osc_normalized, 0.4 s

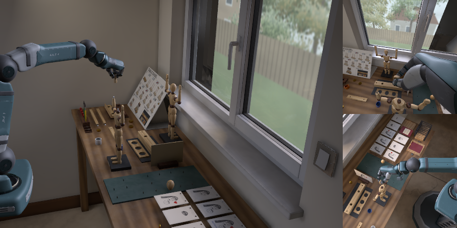R 521 365 457, 3 58 -81, 100 -4 1, 0, tips 15 38 124, 17 56 125, 7 45 62. Base. Camera 380 -1376 1004, 21 90 -39, 98 -21 4

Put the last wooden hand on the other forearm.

[-0.012, 0.375, -0.391, -0.003, 0.009, 0.124, 1.00, 0.000, 0.000, 0.000, 0.000, 0.000, 0.000, 0.000, 0.000, 0.000, 0.000, 0.000, 0.000]
